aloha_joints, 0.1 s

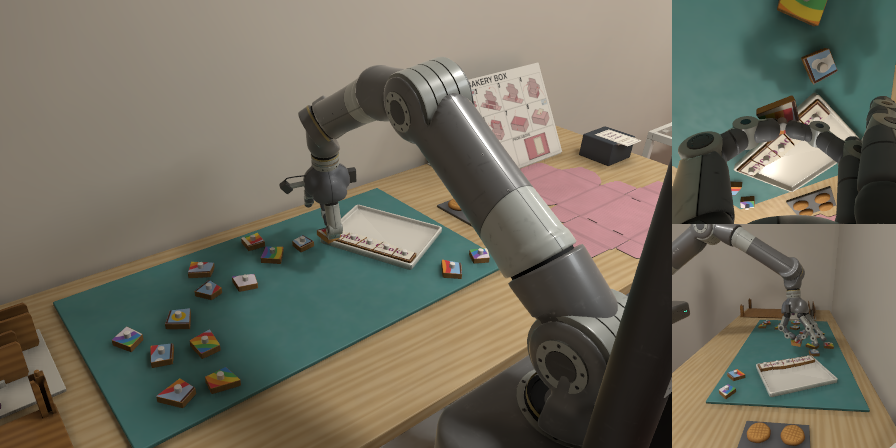R joints -2 48 -13 72 -14 63 -1, 759 -102 92, 10 -13 -99, 91 -39 15, 5, tips 0 -17 158, 30 107 171, 0 12 160, -30 96 176. Torso joints 769. Base. Camera -216 596 806, 70 -51 -51, -59 -81 0
[-0.036, 0.845, -0.226, 1.256, -0.238, 1.097, -0.021, 0.03, 0.000, -0.017, 0.158, 0.030, 0.107, 0.171, 0.000, 0.012, 0.160, -0.030, 0.096, 0.176, 0.769, 0.000, 0.000, 0.000]

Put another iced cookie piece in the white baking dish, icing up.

[0.104, 0.928, -0.132, 1.086, -0.275, 1.148, -0.374, 0.00, 0.000, -0.012, 0.155, 0.030, 0.108, 0.170, 0.000, 0.004, 0.155, -0.030, 0.096, 0.176, 0.769, 0.000, 0.000, 0.000]
